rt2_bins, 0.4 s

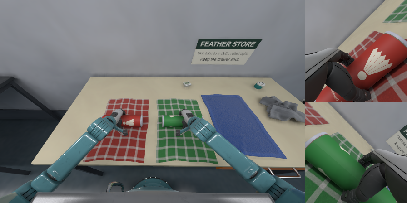R 455 -177 833, 18 0 -98, 98 -1 18, 67, tips 16 6 124, 21 88 126, 5 88 126. L 457 183 834, 17 -1 -98, -98 1 -17, 67, tips 15 -6 124, 21 -88 126, 4 -88 126. Base. Head 0 49. Camera 142 0 1372, 66 0 -75, 0 -100 0

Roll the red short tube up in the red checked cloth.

0 128 128 128 128 128 128 17 128 119 128 128 136 128 127 136 128 128 128 128 128 128 128 17 128 136 128 128 120 128 128 120 128 128 128 128 128 128
